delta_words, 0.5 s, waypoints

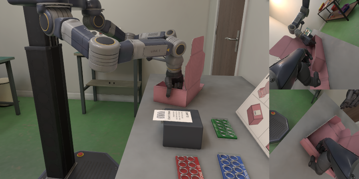R 150 331 861, -7 95 -31, 22 31 92, 2, tips 21 33 105, 19 56 103, 6 45 63, -10 43 56, -22 42 51. L 216 269 1144, 21 93 -30, 29 23 93, 30, tips 16 -16 107, 16 -78 107, 6 -44 74, -10 -40 66, -22 -39 60. Base. Camera 1158, 0 32 95, 100 1 0

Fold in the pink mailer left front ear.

R left 2 down 9 away 2 tipnear 1 tipleft 1 close 2t498514493i501493498m500500501r499500501l501500500 L right 21 down 1 away 24 tipnear 9 cw 2 tipright 7 close 1t500500500i499500500m500500500r500500501l500500499 B500500500
